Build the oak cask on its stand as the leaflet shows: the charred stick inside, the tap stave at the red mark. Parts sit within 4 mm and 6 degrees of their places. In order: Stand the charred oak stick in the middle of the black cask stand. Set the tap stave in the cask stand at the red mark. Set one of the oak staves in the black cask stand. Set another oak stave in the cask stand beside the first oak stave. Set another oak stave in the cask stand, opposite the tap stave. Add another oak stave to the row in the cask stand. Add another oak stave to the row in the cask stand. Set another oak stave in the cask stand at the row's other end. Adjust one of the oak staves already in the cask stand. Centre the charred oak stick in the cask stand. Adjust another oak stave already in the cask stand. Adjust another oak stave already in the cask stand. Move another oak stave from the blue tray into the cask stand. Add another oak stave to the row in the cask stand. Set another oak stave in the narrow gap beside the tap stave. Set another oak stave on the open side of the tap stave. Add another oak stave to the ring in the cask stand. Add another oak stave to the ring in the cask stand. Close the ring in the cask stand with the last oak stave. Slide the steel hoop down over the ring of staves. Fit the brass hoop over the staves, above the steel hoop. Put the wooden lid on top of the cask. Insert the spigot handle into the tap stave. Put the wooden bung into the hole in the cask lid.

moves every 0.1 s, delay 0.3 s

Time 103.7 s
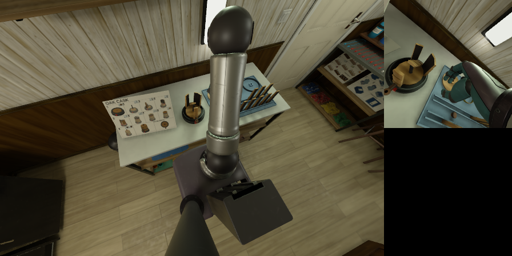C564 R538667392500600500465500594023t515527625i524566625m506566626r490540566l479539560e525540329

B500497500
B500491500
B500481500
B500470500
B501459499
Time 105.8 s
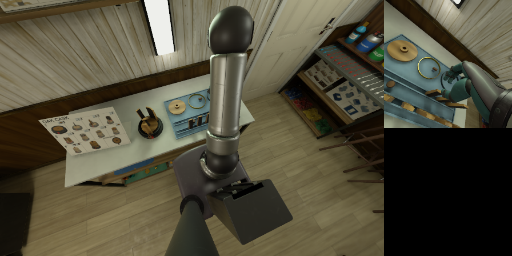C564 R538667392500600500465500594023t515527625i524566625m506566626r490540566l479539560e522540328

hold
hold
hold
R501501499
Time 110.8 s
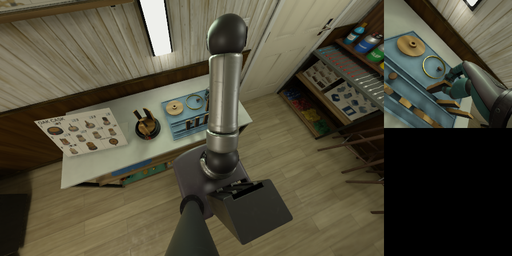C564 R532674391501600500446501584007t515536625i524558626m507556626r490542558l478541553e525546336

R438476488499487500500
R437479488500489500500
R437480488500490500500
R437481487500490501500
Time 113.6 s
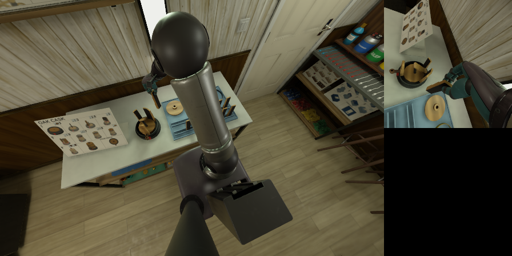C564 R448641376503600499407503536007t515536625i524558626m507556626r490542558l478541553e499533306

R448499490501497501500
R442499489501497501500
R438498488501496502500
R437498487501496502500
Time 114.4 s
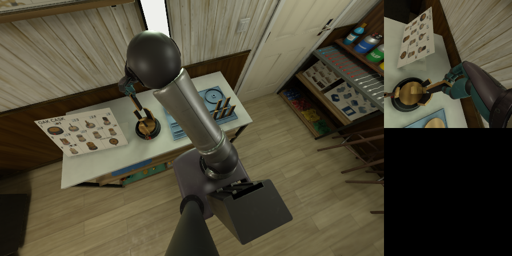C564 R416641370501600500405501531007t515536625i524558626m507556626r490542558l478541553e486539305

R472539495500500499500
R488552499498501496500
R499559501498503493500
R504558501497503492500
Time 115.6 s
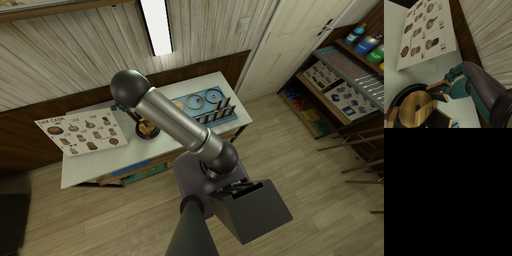C564 R398675367512599497406513531007t515536625i524558626m507556626r490542558l478541553e463564310

hold
hold
hold
R502501498501499500500
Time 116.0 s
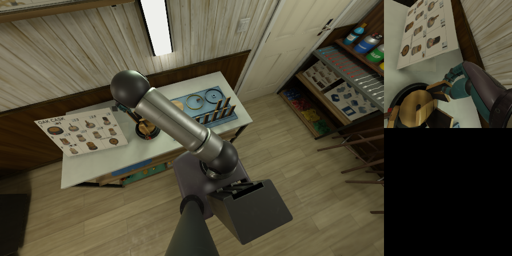C564 R398676367513599497406513531007t515535625i524558626m507556626r490542558l478541553e463565311

R503503497501497500500
R503505497
R502506499
R501505500
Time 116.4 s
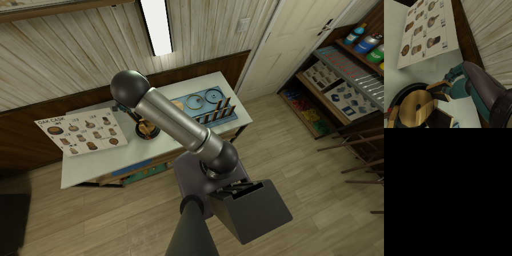C564 R399676366513599498406513530007t515535625i524558626m507556626r490542558l478541553e463565311

R499503500
R498502500
R496501501
R496501501
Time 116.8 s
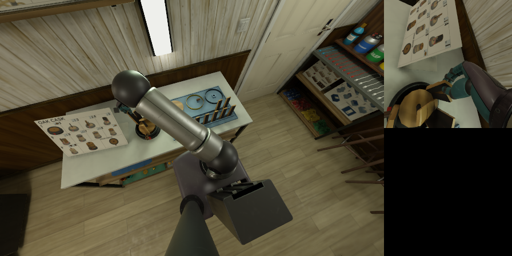C564 R399679366513599498405513528007t515535625i524558626m507556626r490542558l478541553e463566312

R497501501501500501500
R502503499502500503500
R508505498503501505500
R514507496505502507500
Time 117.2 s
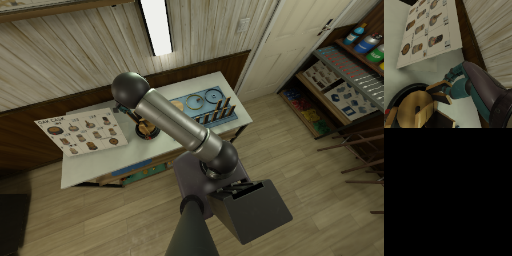C564 R397679367513599498405513528007t515536625i524558626m507556626r490542558l478541553e462567312

R517508495506502508500
R517510494506502507500
R514508496504501505500
R508505497503501503500
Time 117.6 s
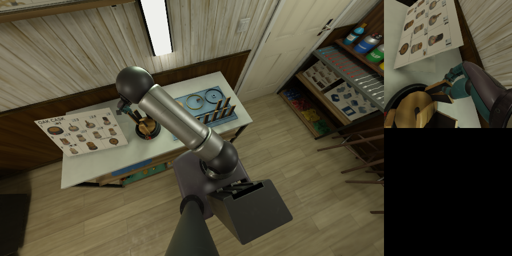C564 R399681367507600502405506530006t515536625i524558626m507556626r490542558l478541553e465565315

R504502498501500502500
R502501498
hold
hold
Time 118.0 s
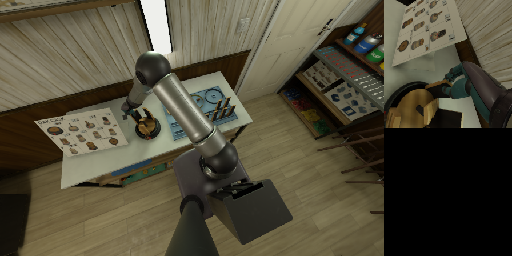C564 R402684365502600507405499532007t515535625i524558626m507556626r490542558l478541553e476563327

hold
Rt499507498i500498499m499496498r500501499
Rt500502500i500499500m500499500r500500499
Rt500499500i500501500m500501500r500499500
Rt500497500i500503500m500503500r500499501
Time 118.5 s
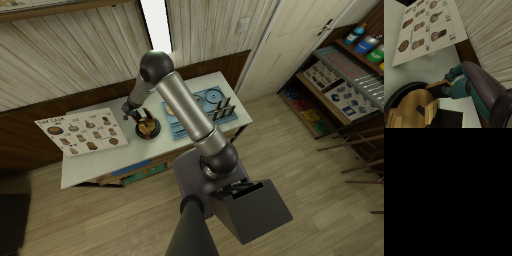C564 R402684365501600507405499531007t515535625i524558626m507556626r490542558l478541553e478564330

Rt500495500i500505500m500505500
Rt500492499i500509500m500510499r500500502l500499502
Rt500494499i500506500m500508499r500498503l500499504
Rt500497499i500503500m500504499r500499506
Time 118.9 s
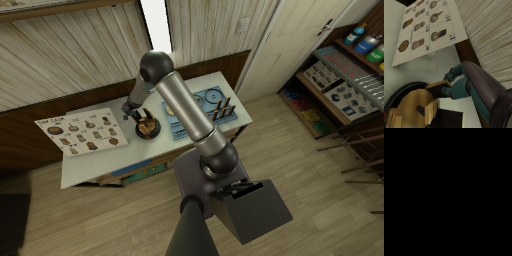C564 R402685365501600507405499531011t515533625i524559626m507558626r490541558l478541553e478564330

Rl500500503
Rt500501500
Rm499500500r500500502l500500502
hold
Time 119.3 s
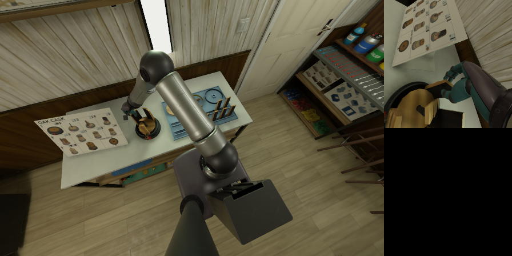C564 R402684365501600507405499531024t515527624i524566626m507566625r490540563l478540556e478564330

hold
R502490499r500500501l501499501
R502480499
R501465499
R504455499500499500500
R516457500500489500500e511472480
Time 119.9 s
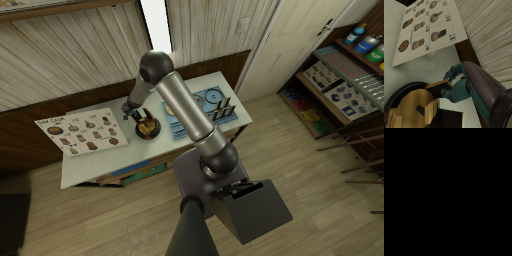C564 R403684365501600507405499531023t515528624i524566626m506566625r490540566l478540559e478564330

R531465502499478500500e530477505
R544479504499468500500e540486523
R549487505499463500500e538493527
R551492504499461500500e532499525
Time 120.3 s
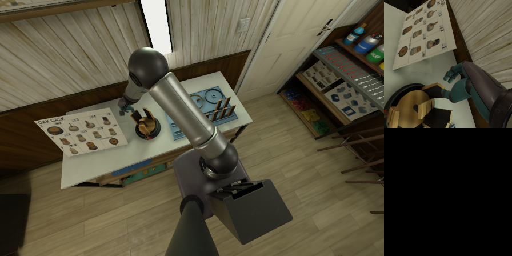C564 R404671365501600507404499528023t515528624i524566626m506566625r490540566l479539559e477555319

R552494503498460499500e527503523
R553495503498460499500
R553496504498459499500
R553498504498459499500
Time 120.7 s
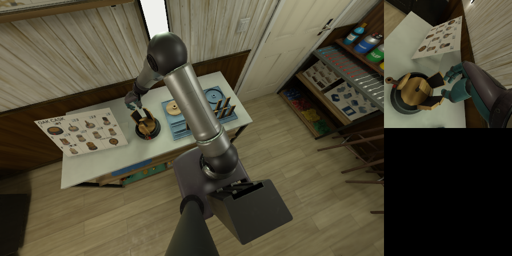C564 R418666366498600506401499489023t515528624i524566626m506566625r490540566l479539559e490550327

R553500504498459499500
R553503504499460498500
R553506504499460498500e493514510
R553509504499460498500e481516504
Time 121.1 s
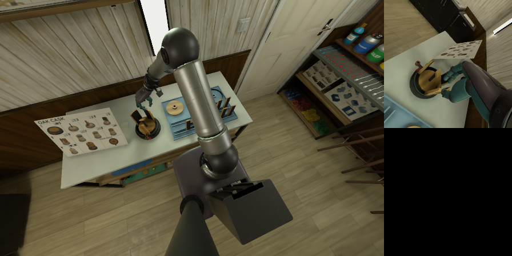C564 R435664368497600504416500446023t515528624i524566626m506566625r490540566l479539559e497552333

R552511504499459498500e472518500
R551513504499460499500e469519497
R551513504499460499500e467519494
R550513503500461498500e466518491
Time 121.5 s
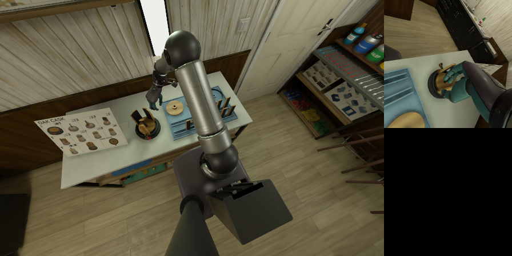C564 R452666369498600502449500414023t515528624i524566626m506566625r490540566l479539559e496556336

R548513503500462498500e466518489
R542511503500466498500e470516489
R536509502500471499500e475514490
R528507502500478499500e482510492
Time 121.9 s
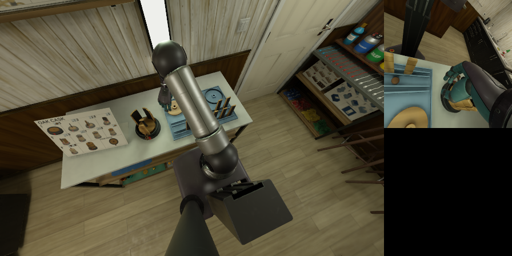C564 R469670370498600500493500400023t515528624i524566626m506566625r490540566l479539559e486561334

R520505501500485499500e487508494
R512503500e492505496
R506501499500496499500
R503500499
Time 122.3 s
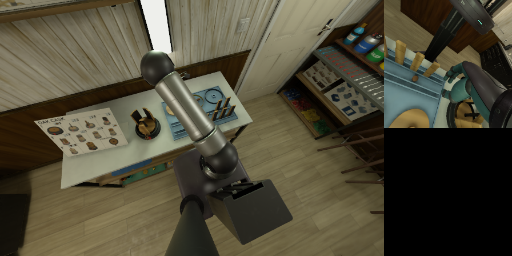C564 R482673371499600500528500404023t515528624i524566626m506566625r490540566l479539559e478565330

hold
hold
hold
B500494500
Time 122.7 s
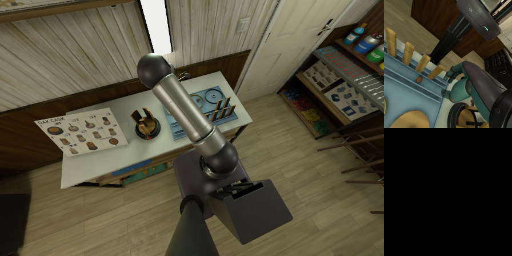C564 R484674372500600500535500406023t515528624i524566626m506566625r490540566l479539559e476566329

B500483500
B500470500
R505499501500500501500 B500459500
B499450500
B499443500
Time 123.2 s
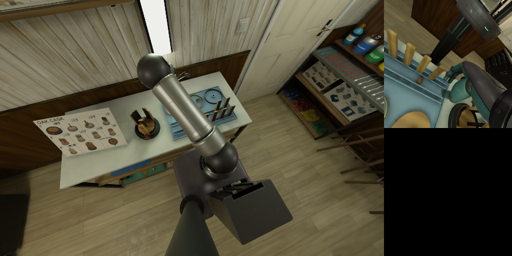C564 R485674372501600500535500406023t515528624i524566626m506566625r490540566l479539559e477566330

B500438500
B500435500
B499434500
B499436499
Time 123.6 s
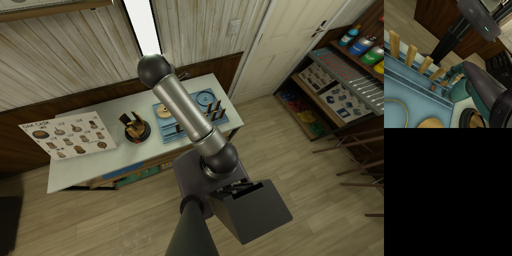C564 R485674372500600500535500406023t515528624i524566626m506566625r490540566l479539559e476566330

B500441499
B500448500
B500456500
B500466500
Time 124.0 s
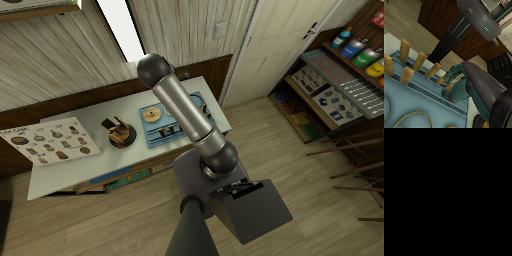C564 R484674372500600500535500406023t515528624i524566626m506566625r490540566l479539559e475566329

B500478500
R499500498 B500490500
hold
hold
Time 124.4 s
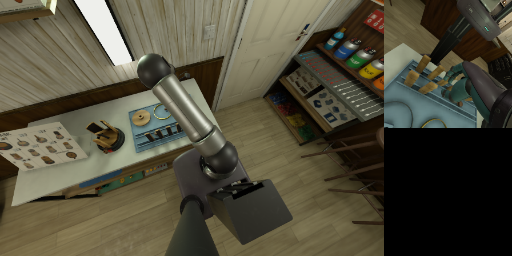C564 R484674372500600500535500406023t515528624i524566626m506566625r490540566l479539559e475566329

hold
hold
hold
R506502500
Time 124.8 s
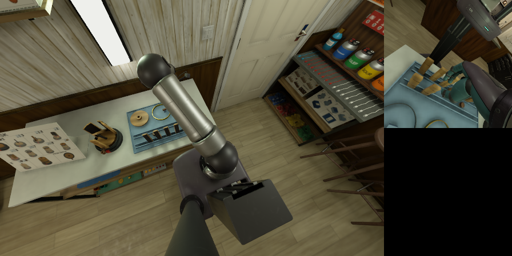C564 R484674372500600500535500406023t515528624i524566626m506566625r490540566l479539559e476566329

R509505501e496507501
R509511501e491514501
R506515501e486519500
R502515500e486519499
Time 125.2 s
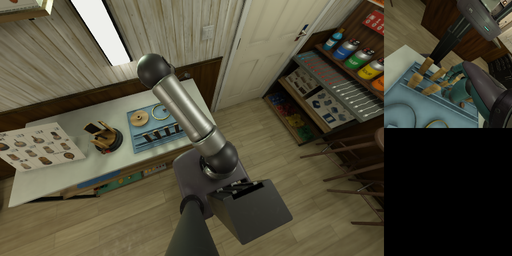C564 R485674372500600500535500406023t515528624i524566626m506566625r490540566l479539559e476566329

R501512499e488515499
R502507499e493510499
hold
hold
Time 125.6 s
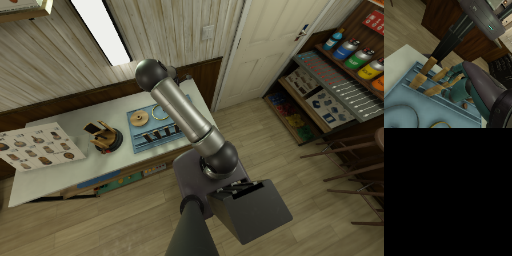C564 R487679372500600500535500406023t515528624i524566626m506566625r490540566l479539559e472571329

R501500499
hold
hold
hold
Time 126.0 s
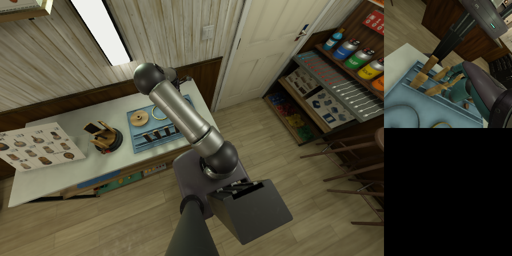C564 R487680372500600500535500406023t515528624i524566626m506566625r490540566l479539559e470573329

R500505501
R499511501
R499518501500500501500
R500521500t500505500i500494500m500495500
R501519500
R502514500t500505500i500494500m500495500
